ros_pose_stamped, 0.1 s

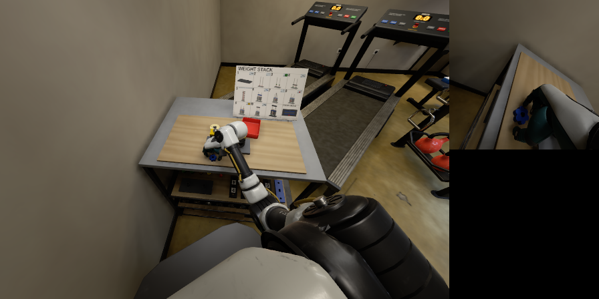R 490 -206 909, 0 0 -100, 74 67 0, 31, tips 15 15 124, 15 78 125, 6 44 74, -10 40 66, -22 39 59. Base. Head -28 49. Camera 64 -40 1506, 57 -31 -76, -47 -88 0
pose: {position: {x: 0.4902, y: -0.2058, z: 0.9089}, orientation: {x: -0.407, y: -0.913, z: 0.001, w: 0.000}}
gripper: {position: 0.0308}
thumb: {thumb_x: 0.0150, thumb_y: 0.0151, thumb_z: 0.1240}
index: {index_x: 0.0147, index_y: 0.0781, index_z: 0.1250}
middle: {middle_x: 0.0060, middle_y: 0.0437, middle_z: 0.0738}
ring: {ring_x: -0.0098, ring_y: 0.0404, ring_z: 0.0662}
little: {little_x: -0.0215, little_y: 0.0392, little_z: 0.0593}
base: {forward: 0.0000, left: 0.0000, turn_left: 0.000}
head: {pan: -0.494, tilt: 0.861}

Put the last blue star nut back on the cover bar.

pose: {position: {x: 0.4902, y: -0.2058, z: 0.9091}, orientation: {x: -0.407, y: -0.913, z: 0.001, w: 0.000}}
gripper: {position: 0.0256}
thumb: {thumb_x: 0.0150, thumb_y: 0.0211, thumb_z: 0.1240}
index: {index_x: 0.0147, index_y: 0.0721, index_z: 0.1250}
middle: {middle_x: 0.0058, middle_y: 0.0436, middle_z: 0.0737}
ring: {ring_x: -0.0099, ring_y: 0.0404, ring_z: 0.0663}
little: {little_x: -0.0206, little_y: 0.0388, little_z: 0.0596}
base: {forward: 0.0001, left: -0.0001, turn_left: 0.000}
